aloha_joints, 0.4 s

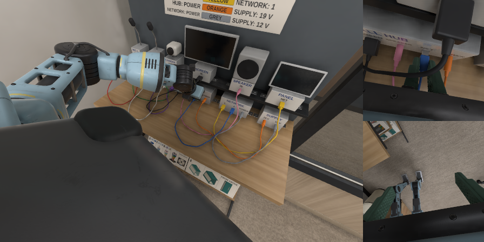R joints 153 56 -102 113 114 -98 56, 432 -276 307, 0 0 -100, 0 -100 0, 110. L joints 105 61 -95 99 50 -57 67, 608 388 40, 54 13 -83, 24 -97 1, 15. Torso joints 392. Base. Head 44 50. Camera 174 54 511, 46 45 -77, 70 -71 0
[1.838, 1.058, -1.665, 1.722, 0.867, -1.001, 1.169, 0.14, 2.669, 0.980, -1.784, 1.966, 1.995, -1.717, 0.982, 1.00, 0.392, 0.000, 0.000, 0.000, 0.774, 0.873]

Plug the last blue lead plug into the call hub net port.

[1.834, 1.035, -1.662, 1.678, 0.859, -0.988, 1.154, 0.00, 2.667, 0.976, -1.785, 1.962, 1.994, -1.716, 0.980, 1.00, 0.392, 0.000, 0.000, 0.000, 0.772, 0.873]
